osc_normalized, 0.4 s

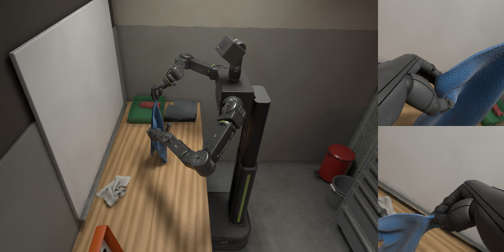R 493 -45 487, 17 25 -95, 98 5 19, 0, tips 13 36 104, 19 41 105, 2 40 106, -11 39 102, -23 39 92. L 492 47 341, 1 -94 -34, -100 -2 1, 29, tips 12 -20 105, 18 -60 106, 3 -63 106, -12 -60 103, -25 -64 93. Base. Camera 310 1260 1254, -1 -81 -59, -100 0 2

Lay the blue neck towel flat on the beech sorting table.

[0.000, 0.000, 0.000, 0.000, 0.000, 0.000, 1.00, 0.000, 0.000, 0.000, 0.000, 0.000, 0.000, 0.000, 0.000, 0.000, 0.000, 0.000, 0.000, 0.000, 0.000, 0.000, 0.000, 0.000, 0.000, 0.000, 0.000, 0.000, -0.13, 0.001, -0.007, 0.002, 0.000, 0.000, -0.005, 0.000, -0.015, -0.002, 0.004, -0.018, -0.002, 0.009, -0.018, -0.001, 0.000, 0.000, 0.000]
